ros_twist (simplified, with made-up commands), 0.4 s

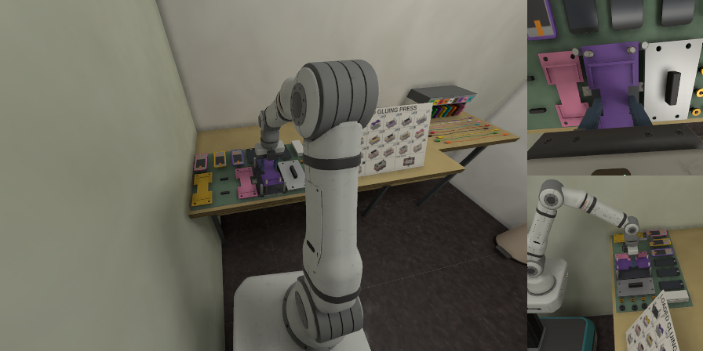R 559 62 931, 0 0 -100, 10 -99 0, 45. Camera 4 142 1456, 69 -7 -72, -10 -99 0

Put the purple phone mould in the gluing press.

twist: {linear: {x: -0.001, y: 0.001, z: -0.108}, angular: {x: 0.00, y: 0.00, z: 0.00}}
gripper: {position: 0.038}
